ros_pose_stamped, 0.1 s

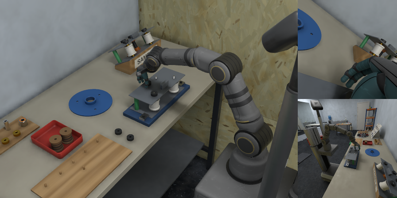R 601 -97 112, 0 0 -100, 89 -46 0, 33, tips 11 15 104, 20 60 105, 5 60 105. Base. Camera -183 929 1012, 47 -64 -61, -81 -58 -2
pose: {position: {x: 0.6012, y: -0.0971, z: 0.1120}, orientation: {x: 0.856, y: 0.517, z: -0.001, w: 0.002}}
gripper: {position: 0.0327}
thumb: {thumb_x: 0.0107, thumb_y: 0.0151, thumb_z: 0.1045}
index: {index_x: 0.0198, index_y: 0.0604, index_z: 0.1053}
middle: {middle_x: 0.0053, middle_y: 0.0603, middle_z: 0.1051}
base: {forward: 0.0000, left: 0.0000, turn_left: 0.000}

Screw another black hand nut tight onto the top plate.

pose: {position: {x: 0.5781, y: -0.1048, z: 0.1122}, orientation: {x: 0.863, y: 0.506, z: 0.001, w: 0.004}}
gripper: {position: 0.0266}
thumb: {thumb_x: 0.0137, thumb_y: 0.0201, thumb_z: 0.1045}
index: {index_x: 0.0197, index_y: 0.0599, index_z: 0.1050}
middle: {middle_x: 0.0053, middle_y: 0.0605, middle_z: 0.1050}
base: {forward: 0.0002, left: 0.0001, turn_left: 0.000}
